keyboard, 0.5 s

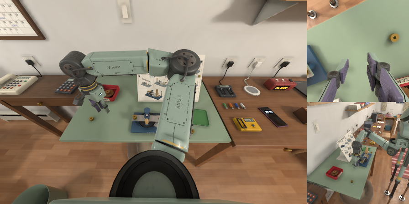R -260 423 323, 1 100 0, -91 1 41, 36. Base. Head 1 49. Camera 543, 0 75 66, 100 0 0

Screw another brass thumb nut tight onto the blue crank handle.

> a101 f51 w6 q13 x3
